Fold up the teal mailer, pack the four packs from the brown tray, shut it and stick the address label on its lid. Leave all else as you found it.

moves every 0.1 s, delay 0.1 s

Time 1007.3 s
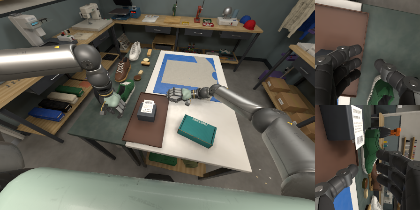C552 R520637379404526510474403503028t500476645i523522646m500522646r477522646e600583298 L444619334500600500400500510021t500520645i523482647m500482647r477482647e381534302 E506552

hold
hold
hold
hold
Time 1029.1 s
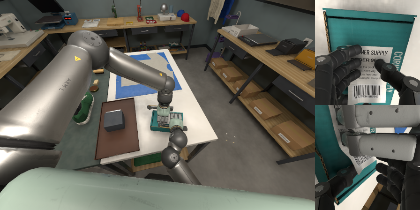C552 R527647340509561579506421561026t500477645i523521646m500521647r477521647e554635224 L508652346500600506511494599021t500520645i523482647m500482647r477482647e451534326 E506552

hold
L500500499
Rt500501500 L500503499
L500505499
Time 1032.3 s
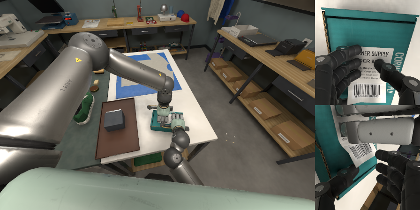C552 R529647340509561579506421561026t500477645i523521646m500521647r477521647e556635224 L508653347501600505511495599020t500520645i523482647m500482647r477483646e451535328 E506552

R510500497
R516498495
R522494492 Lm500496501
R527488489 Lr500489503
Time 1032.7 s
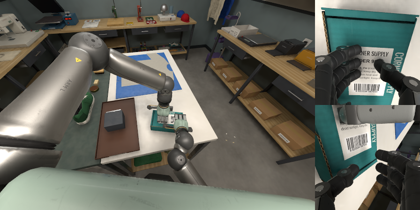C552 R534646338509561579506421561026t500477645i523521646m500521647r477521647e560635222 L508653347501600505511495599020t500520645i523482647m500482647r477483647e451535328 E506552

R530480487
R532473484
R532468483e485498488
R528470484e462498486
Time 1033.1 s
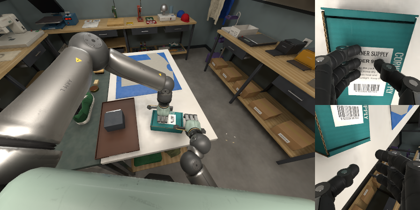C552 R547636332508561579506421561026t500477645i523521646m500521647r477521647e566634218 L508653347500600505511495599020t500520645i523481647m500481646r477482646e451535328 E506552

R518480489e485501503
R509491494e526502524 Li500501501
R505497499e529501522 Lr500489504
Re509500509 Lm500497502
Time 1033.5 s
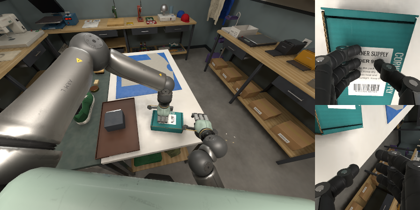C552 R554629328509561579506421560026t500477645i523521646m500521647r477521647e565635219 L508653347500600506511494599020t500520645i523481647m500481646r477482646e452536328 E506552

Li500501500
hold
Li500502500
hold
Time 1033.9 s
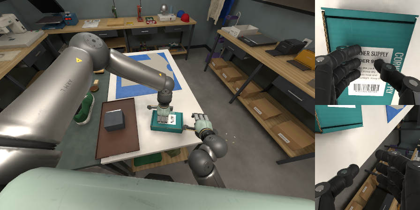C552 R554629328509561579506421561026t500477645i523521646m500521647r477521647e567635221 L508653347500600505511495599020t500520645i523481647m500482647r477482646e451535328 E506552

hold
Lm500498501
R500501501
hold
hold
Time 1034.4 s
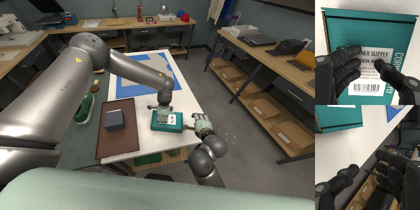C552 R554629328509561579506421561026t500477645i523521646m500521647r477521647e567635221 L508653347500600505511495599020t500520645i523482647m500482647r477482646e451535328 E506552

L499496499
L501493498502500501500r500488505
L512492497m500501500r500495502
L524492494i500499500r500506498
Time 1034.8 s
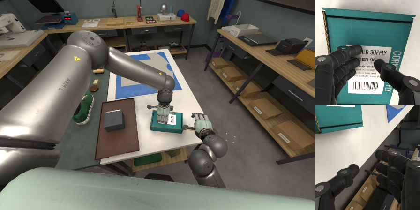C552 R554629327509561579506421561026t500477645i523521646m500521647r477521647e567634220 L508651346500600506511494599022t500520645i523483647m500480647r477472651e451534326 E506552

L530496494501500500500m500502499r500510496
L529504495
L518512498
L505515500
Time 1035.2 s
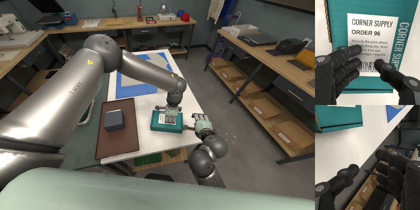C552 R554629327509561579506421561026t500477645i523521646m500521647r477521647e567635220 L520651345500600507511493599020t500520645i523482647m500482647r477481647e460536325 E506552

L499510500
L498508500r500500501
Lm500499501
hold
